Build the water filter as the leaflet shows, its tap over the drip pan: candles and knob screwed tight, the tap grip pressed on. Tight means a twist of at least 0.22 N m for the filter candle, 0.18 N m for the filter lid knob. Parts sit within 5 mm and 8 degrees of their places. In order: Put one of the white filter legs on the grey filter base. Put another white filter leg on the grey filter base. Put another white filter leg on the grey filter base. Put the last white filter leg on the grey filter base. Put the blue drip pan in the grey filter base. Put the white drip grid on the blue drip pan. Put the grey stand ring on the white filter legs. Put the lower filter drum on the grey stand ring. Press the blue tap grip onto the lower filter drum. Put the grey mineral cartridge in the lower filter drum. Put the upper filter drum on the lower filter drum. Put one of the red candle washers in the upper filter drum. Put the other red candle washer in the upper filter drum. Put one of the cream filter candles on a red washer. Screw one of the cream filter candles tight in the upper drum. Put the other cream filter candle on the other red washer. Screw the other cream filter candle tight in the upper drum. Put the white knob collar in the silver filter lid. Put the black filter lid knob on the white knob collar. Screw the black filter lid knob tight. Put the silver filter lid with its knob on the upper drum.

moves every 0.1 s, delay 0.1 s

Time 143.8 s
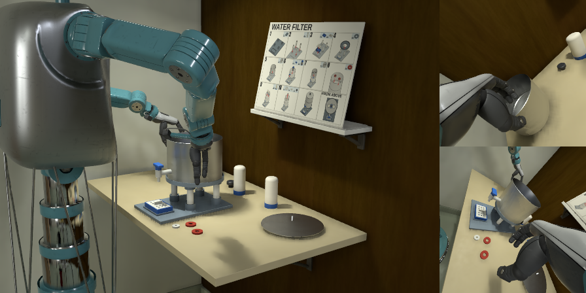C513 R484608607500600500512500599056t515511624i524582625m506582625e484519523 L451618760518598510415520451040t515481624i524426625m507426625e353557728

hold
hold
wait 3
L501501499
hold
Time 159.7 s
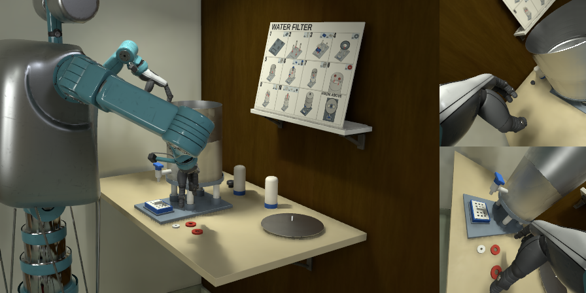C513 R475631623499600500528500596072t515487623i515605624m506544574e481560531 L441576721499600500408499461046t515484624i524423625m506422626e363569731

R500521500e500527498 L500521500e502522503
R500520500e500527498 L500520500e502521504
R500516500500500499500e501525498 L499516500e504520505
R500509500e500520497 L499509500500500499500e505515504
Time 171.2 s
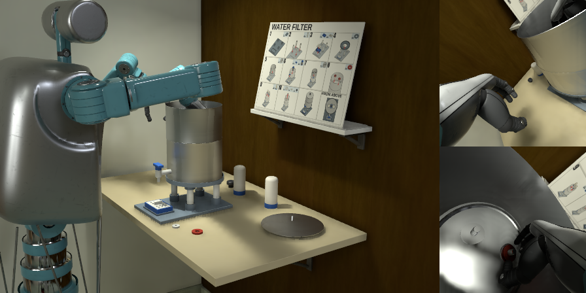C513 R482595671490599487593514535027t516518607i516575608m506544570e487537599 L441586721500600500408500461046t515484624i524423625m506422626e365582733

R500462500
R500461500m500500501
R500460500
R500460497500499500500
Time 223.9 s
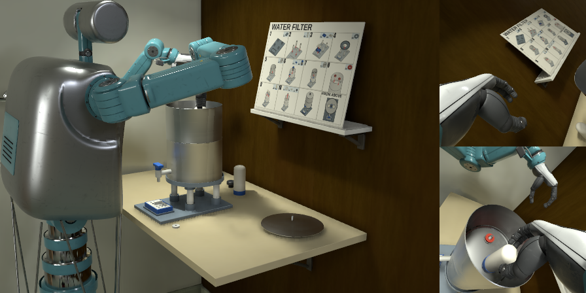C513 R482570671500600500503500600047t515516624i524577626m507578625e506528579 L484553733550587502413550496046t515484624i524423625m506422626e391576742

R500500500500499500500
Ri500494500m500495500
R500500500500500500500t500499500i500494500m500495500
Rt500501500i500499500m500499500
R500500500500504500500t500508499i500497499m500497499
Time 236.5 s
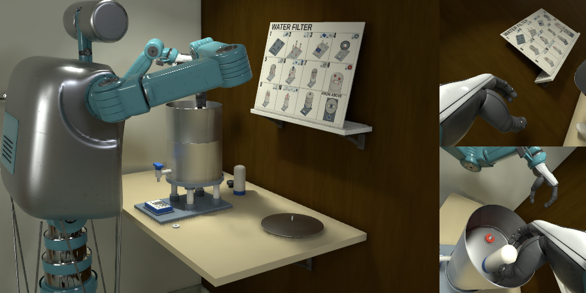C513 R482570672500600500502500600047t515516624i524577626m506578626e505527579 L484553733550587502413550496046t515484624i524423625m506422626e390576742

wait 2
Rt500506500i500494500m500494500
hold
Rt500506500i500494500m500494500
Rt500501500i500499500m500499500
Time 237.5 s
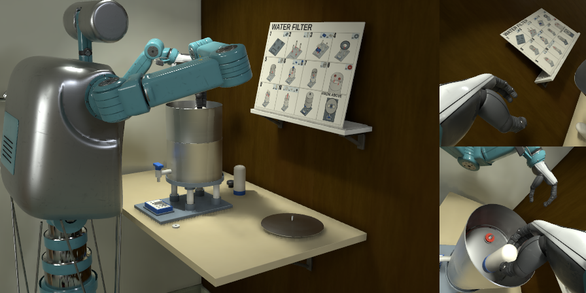C513 R482570671500600500508500600037t515520624i524572625m506572625e505527578 L484554733550587502413550496046t515484624i524423625m506422626e390576742

R499500500500548500500i499490498m500490497
R500500500500550500500
R500500501500550500500
R500499501500550499500
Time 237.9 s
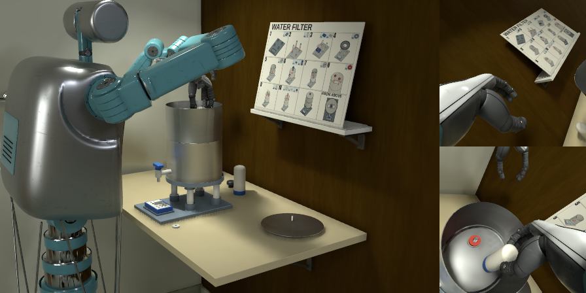C513 R482570671499600500570501572036t515521625i525571625m507572625e500516586 L484554733550587502413550496046t515484624i524423625m506422626e391576742

R499499500500551499500
R499499500500547500500
R499499500500530500500
hold
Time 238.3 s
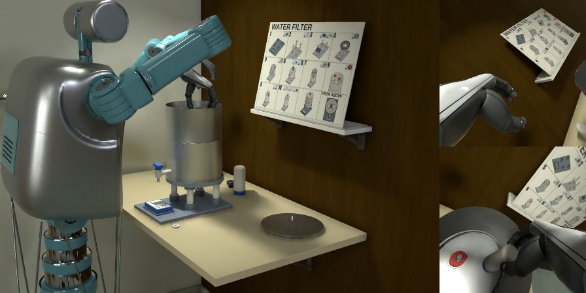C513 R482570672500600500599500511036t515521625i525571625m507572625e491511603 L484554733550587502413550496046t515484624i524423625m506422626e391576742

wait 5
R499498500t503519495
hold
hold
Rt501510498i499495499m500495499
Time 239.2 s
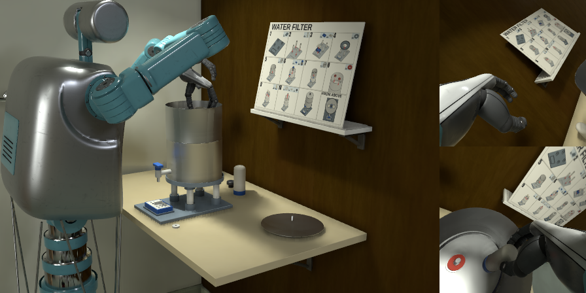C513 R482570671500600500600500507036t515521624i525571625m507572625e490510605 L484554733550587502413550496046t515484624i524423625m506422626e391576742

Rt499500500i500499500m500499500
Rt500499500i500501500m500501500
R500498500500501500500t500498500i500501500m500501500
R500499500t500498500i500502500m500502500
R499500500499497500500t500497500i500502500m500502500
R500501500499479500500t500497500i499505500m500504499e508499483
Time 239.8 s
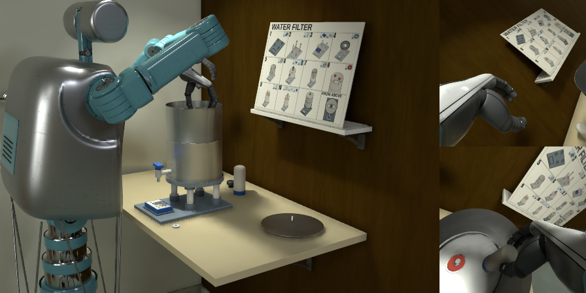C513 R482570672500600500600500506041t515518624i525574626m507575626e490510605 L484553733550587502413550496046t515484624i524423625m506422626e391576742

R500501500500461500500i499503500
R500500499501452500500m500501500
R500500499500450501500
R500500500500450501500m500499500
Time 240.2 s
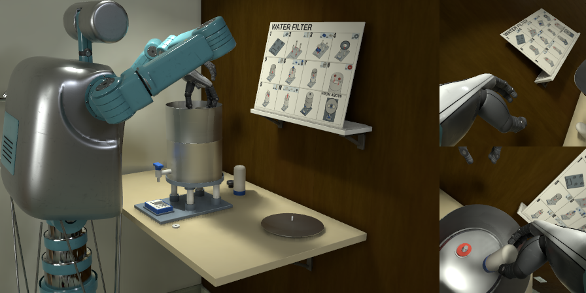C513 R482570672500600500586500551047t515516624i524577626m507579625e496512595 L484553733550587502413550496046t515484624i524423625m506422626e391576742

R501501500500450500500
R501501499501450500500t501500500e514526473
R501500500501453501500
R501499501501470501500
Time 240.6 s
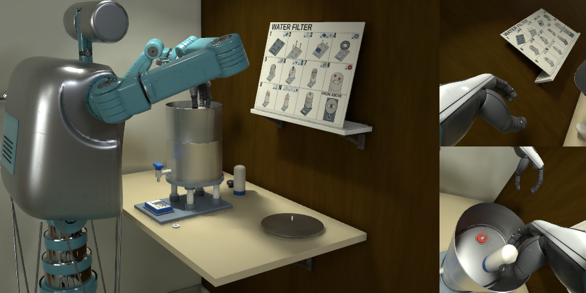C513 R482570671501600499529500596047t515516624i524577626m507577625e504522581 L484553733550587502413550496046t515484624i524423625m506422626e391576742

hold
hold
hold
hold
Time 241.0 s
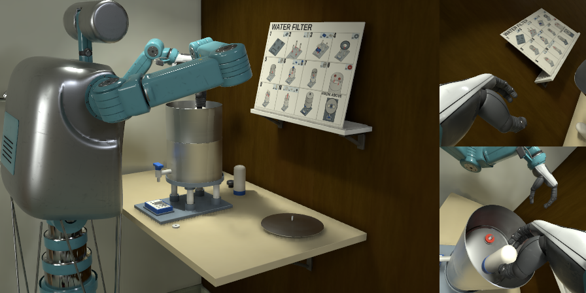C513 R482570672500600500502500600047t515516624i524577626m507577625e505527578 L484553733550587502413550496046t515484624i524423625m506422626e391576742

hold
R500501499
R500502499
hold
hold
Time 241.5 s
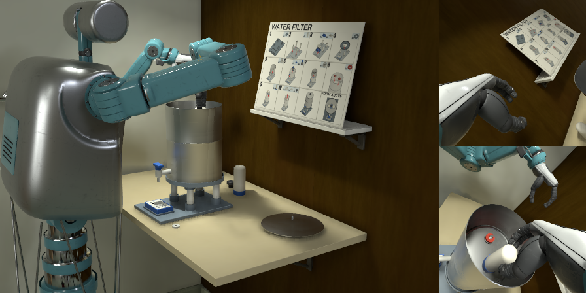C513 R482570671500600500503500600047t515516624i524577626m507577625e505527578 L484553733550587502413550496046t515484624i524423625m506422626e391576742

hold
Rt500505500i500494500m500495500
hold
Rt500505500i500494500m500495500
Rt499500500i500494500m500495500
Rt500504499i500497499m500498499
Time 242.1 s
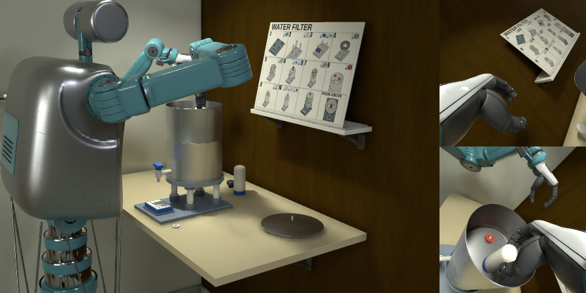C513 R482570671500600500503500600039t515519625i524572626m507573625e505527578 L484553733550587502413550496046t515484624i524423625m506422626e391576742

R500500500500503500500t501512498i499494499m500496499
R500500500499520500500t501520496i499492498m499494498
R500500500499539500500m499493498
R500500500500548499500t502519496i499489498m499491498e486471522
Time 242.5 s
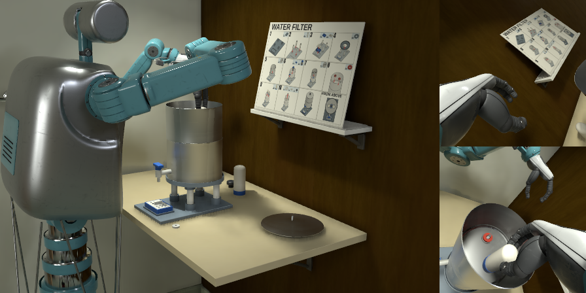C513 R482570671499600499522501597036t515521624i524571626m506572625e505525579 L484553733550587502413550496046t515484624i524423625m506422626e391576742

R500499500500550499500m500490497
R500499500500551500500
R500499500500551500500
R500499500500550500500e475483541
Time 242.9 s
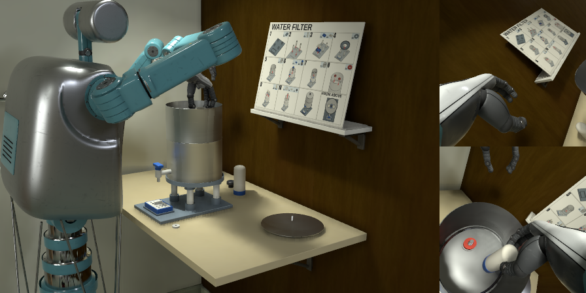C513 R482570671500600500582501557036t515521624i525571626m506572625e498514591 L484554733550587502413550496046t515484624i524423625m506422626e390576742

R499499500500546500500
R499499500500530499500
hold
hold
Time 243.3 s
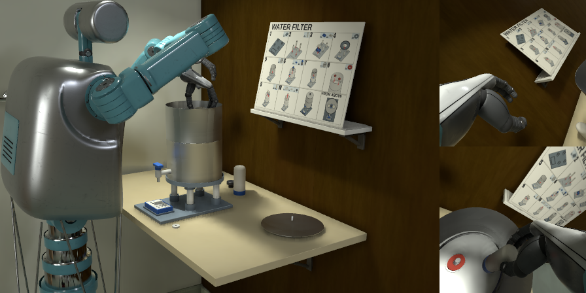C513 R482570672500600500600500507036t515521624i525571626m507572625e489510605 L484554733550587502413550496046t515484624i524423625m506422626e391576742

hold
Rt502515497i498492498m500493498
Rt501505499i499497499m500498499
Rt500499500i500501500m500501500
Rt500499500i500501500m500501500
Rt500498500i500502500m500501500
R500500500500497500500t500498500i500502500m500502500
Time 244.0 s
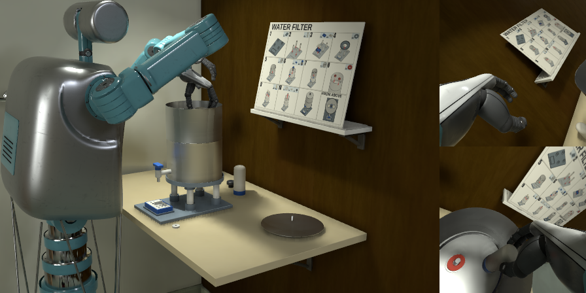C513 R482570671500600500600500507040t515519624i525573626m507574625e489510606 L484553733550587502413550496046t515484624i524423625m506422626e391576742

R500500500500480501500t500495500i500506500m500504500
R500500500500461501500t500497500m500504500
R501500499500452500500i499503500m500502500
R500501499500450500500t501500500
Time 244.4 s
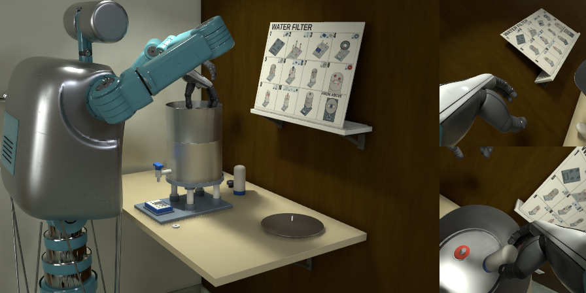C513 R482570672500600500590500543048t514515624i525578626m507578626e493511599 L484553733550587502413550496046t515484624i524423625m506422626e391576742

R499501500501450501500e520520460
R500501500501450501500
R500500500500450500500t500501500
R501500500500453500500
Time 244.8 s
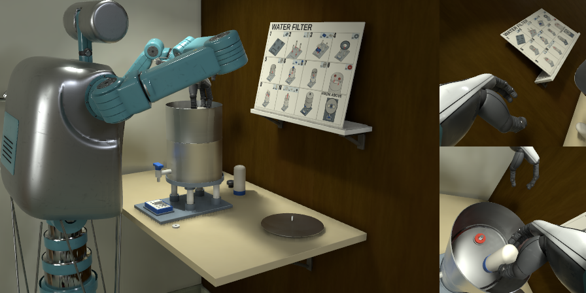C513 R482570671500600500537500593048t515515624i524578626m507578626e502519583 L484553733550587502413550496046t515484624i524423625m506422626e391576742

R501500501501470501500
hold
hold
R500500500500500500500
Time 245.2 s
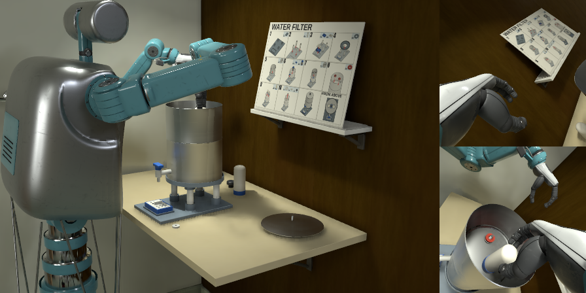C513 R482570672500600500502500600047t515516624i524578626m507578626e505527578 L484553733550587502413550496046t515484624i524423625m506422626e391576742

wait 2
Rt500503500i500496500m500497500
Rt500505500i500494500m500495500
Ri500493500m500495500
Rt500499500i500493500m500495500
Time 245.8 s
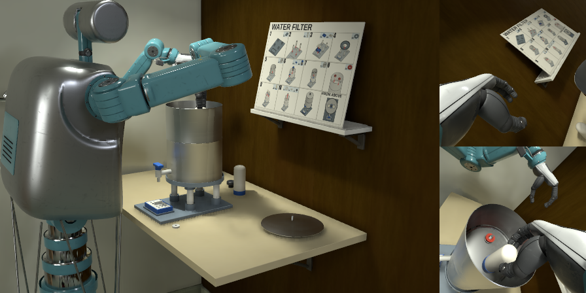C513 R482570671500600500502500600041t515518624i524574626m507575626e505527578 L484553733550587502413550496046t515484624i524423625m506422626e391576742

Ri500493500m500494500
R500500500500503500500t500501500i500497499m500499500
R500500499499521500500t501510499i499496499m500498499
R500500499499539500500t501518497i499494498m500496498
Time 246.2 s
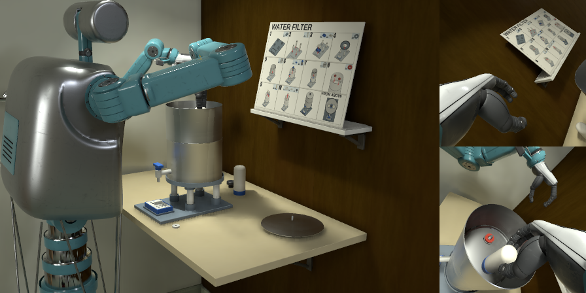C513 R482570672500600500508500600039t515517625i524570626m507572626e505527578 L484554733550587502413550496046t515484624i524423625m506422626e391576742

R499500500500548500500t502521496i499490498m499492497
R500500500500550500500t502519496i499489497m499491497e482471530
R500499500500551499500t502519496i498488497m499490497
R500499500500551499500m500490497
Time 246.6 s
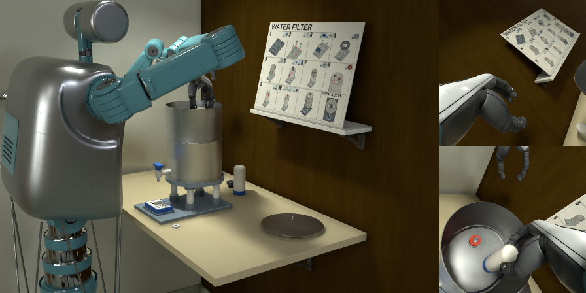C513 R482571671499600500570501572036t515520624i525570626m506572625e500516586 L484554733550587502413550496046t515484624i524423625m506422626e391576742

R500499500500550500500
R499499500500547500500
R499499500500530499500
hold
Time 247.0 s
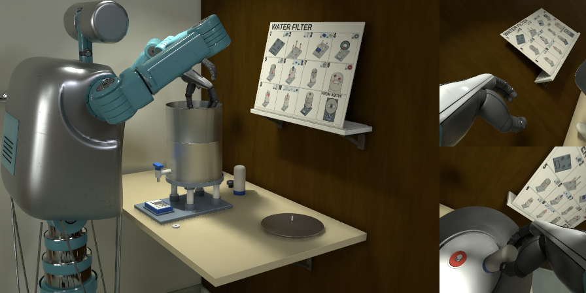C513 R482571672500600500599500510036t515520624i524570626m507572625e491510603 L484554733550587502413550496046t515484624i524423625m506422626e391576742

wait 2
Rt502515497i499491498m500493498
Rt501505499i500497499m500497499
Rt500499500i500501500m500501500
Rt500499500i500501500m500501500
Rt500498500i499502500m500502500
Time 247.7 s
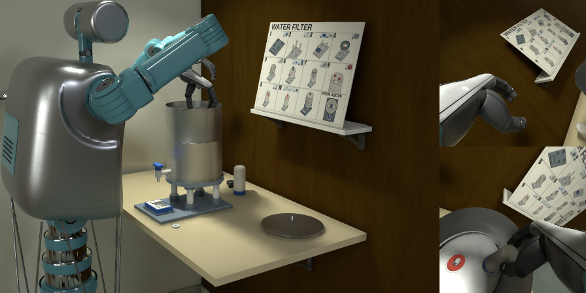C513 R482570671500600500600500507039t515519624i524572626m507573626e489510605 L484553733550587502413550496046t515484624i524423625m506422626e391576742

R500500500500497500500t500498500i500502500m500502500
R500500500500480500500t500496500i500506500m500504500
R500500500500461501500t500498500
R500500499500452501500i500503500e522509459
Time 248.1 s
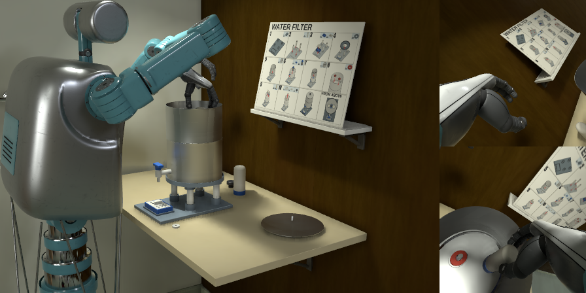C513 R482570672500600500596500527045t515516624i524576626m507577626e491510603 L484554733550587502413550496046t515484624i524423625m506422626e391576742

R500501499500450500500
R500501500500450500500
R500500500501450501500
R500500500501450501500
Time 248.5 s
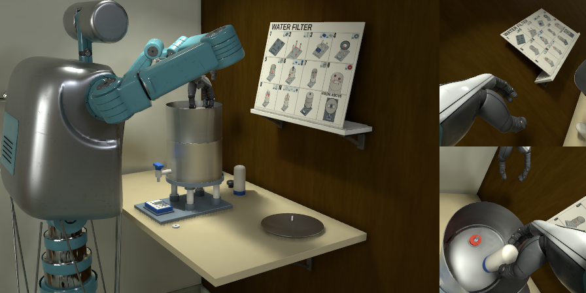C513 R482570671500600499554501584047t515516624i524578626m507578626e500516587 L484553733550587502413550496046t515484624i524423625m506422626e391576742

R501500500501453500500
R501500501501470500500m500499500
hold
R500500500
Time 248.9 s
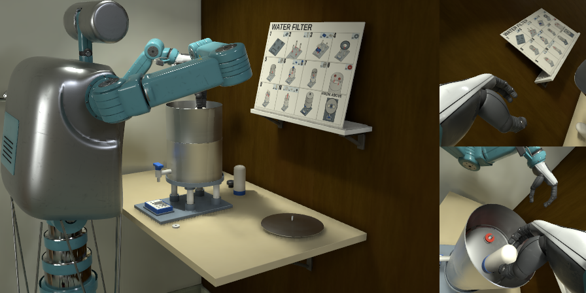C513 R482570672500600500503500600047t515516624i524578626m507578626e505526578 L484554733550587502413550496046t515484624i524423625m506422626e391576742

hold
Rt501503500i500496500m500497500
Rt501505500i500494500m500494500
Ri500493500
Rt500500499i500493500m500494500
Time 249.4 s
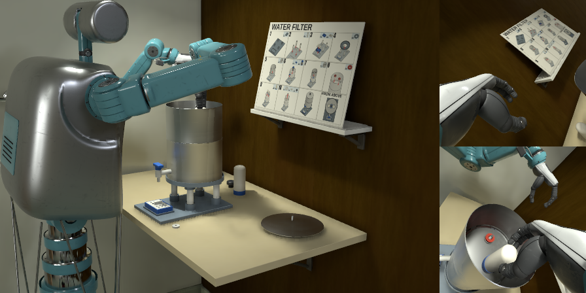C513 R482570671500600500503500600042t515517624i524575626m507575626e505527578 L484553733550587502413550496046t515484624i524423625m506422626e391576742

Rt500499500i500493500m500499500
Rt500505499i499497499m500497499
R500500499499503500500t501514498i499496498m500495498
R500500499499520500500t502521496i498493497m499492497
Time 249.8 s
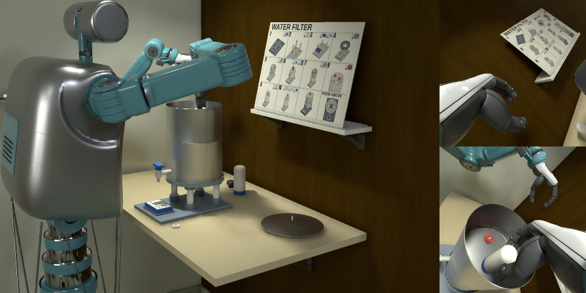C513 R482570672500600500503500600038t515517624i524570626m507571626e505527578 L484554733550587502413550496046t515484624i524423625m506422626e391576742

R499500500500539500500t502520496i499491498e490474510
R499500500500548500500i499490498m499490497
R500499500500550500500
R500500500500550500500
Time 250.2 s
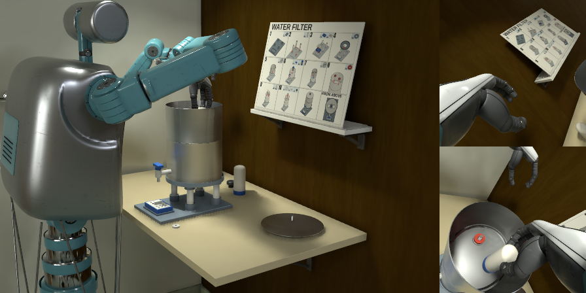C513 R482571671499600500556501583036t515520624i524570625m506571625e502518583 L484553733550587502413550496046t515484624i524423625m506422626e391576742

R499500500500551499500
R499499500500551499500e475483543
R499499500500547500500
R499499500500530500500
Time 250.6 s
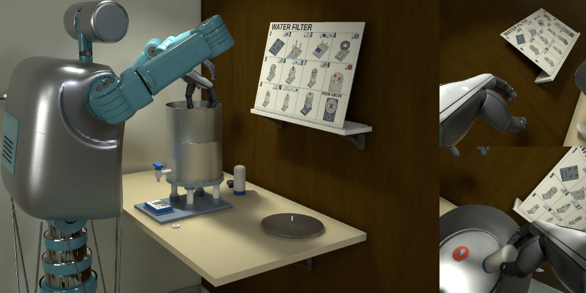C513 R482571671500600500597500524036t514520624i524570625m506571625e493510599 L484553733550587502413550496046t515484624i524423625m506422626e391576742

hold
hold
hold
hold
hold
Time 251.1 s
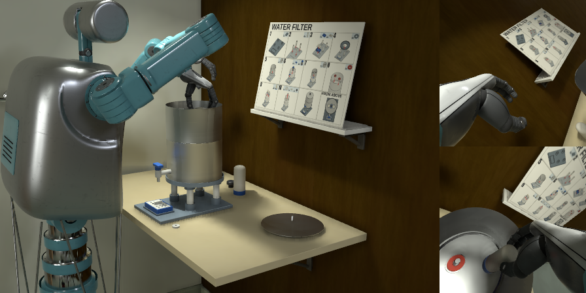C513 R482570671500600500600500507037t514519624i524571626m506572626e489509605 L484553733550587502413550496046t515484624i524423625m506422626e391576742

Rt501509499i499495499m500495499
Rt499500500i500499500m500499500
Rt500499500i500501500m500501500
Rt500499500i500502500m500502500
Rt500498500i500502500m500502500
R499500500500497500500t500497500i500502500m500502500
R500500500500480500500i500503500m500503500
R500501500499461500500t500499500m500503499
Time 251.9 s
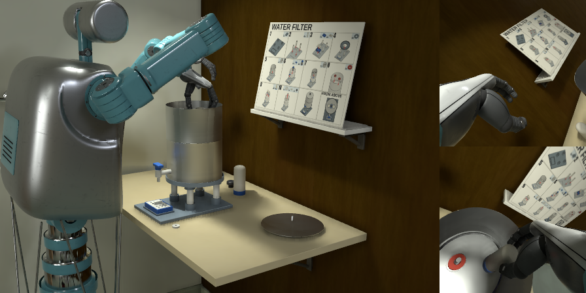C513 R482570672500600500599500512043t514517624i525574626m506575626e489509605 L484553733550587502413550496046t515484624i524423625m506422626e391576742

R501501499500452500500e522510460
R500500499500450501500t501500500i500502500
R500500500500450501500
R500500500500450500500i499501500
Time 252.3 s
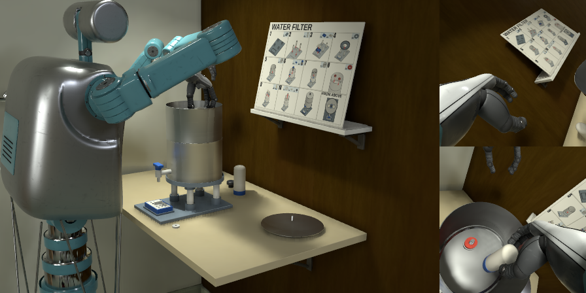C513 R482570671500600499568501573046t514516624i525577626m506578625e498513590 L484553733550587502413550496046t515484624i524423625m506422626e391576742

R501500500501450500500
R501500500501453501500
R501500500501470501500
hold
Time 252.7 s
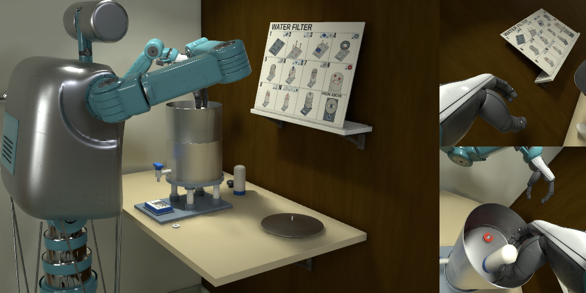C513 R482570671500600500507500600047t515516624i524577626m506578625e505525579 L484553733550587502413550496046t515484624i524423625m506422626e391576742

hold
hold
Rt500503500i500497500m500498500
Rt500505500i500494500m500495500
hold
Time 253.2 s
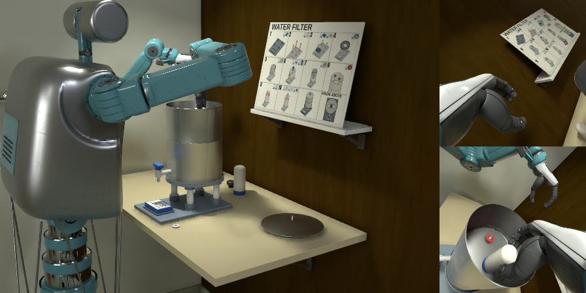C513 R482570671500600500503500600046t515516624i524577626m506577625e505526578 L484553733550587502413550496046t515484624i524423625m506422626e391576742

Rt500499500i500494500m500495500
Rt500499500i500497500m500495500
Rt500501500m501500500
Rt501514498i499494499m500497499
R500501500499503500500t502526494i499489497m500492497
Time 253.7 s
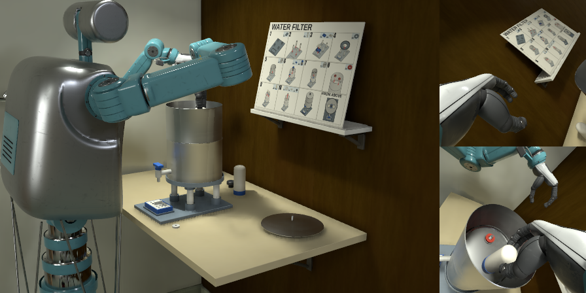C513 R482570672500600500503500600039t515517624i524571626m506572625e505526578 L484554733550587502413550496046t515484624i524423625m506422626e391576742

R500503500499519500500t503532490i498484495m499486495
R500506500500537500500t503530491e491478511
R499506500500548500500t504531490i498483495m499485495
R500505500499552500500t504531491
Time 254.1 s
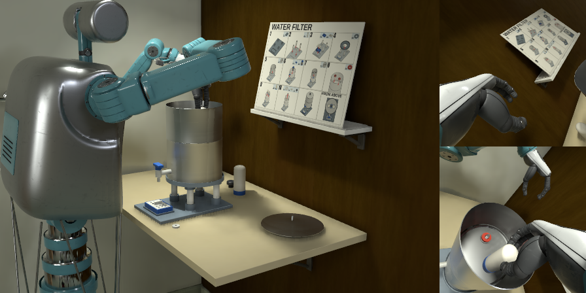C513 R482571671500600500529500596035t514521624i524570625m506571624e503522580 L484553732550587502413550496046t515484624i524423625m506422626e391576742

R500505500499553500500
R500505500500552499500
R500505500500536499500e483488531
hold
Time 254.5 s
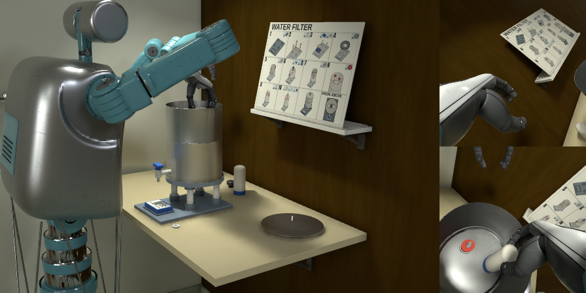C513 R482571672500600501587500549035t513521624i524570625m506571625e496512595 L484554733550587502413550496046t515484624i524423625m506422626e391576742

R500505499499503500500
Rt508531491
R500505500499501500500
R500505499499509500500
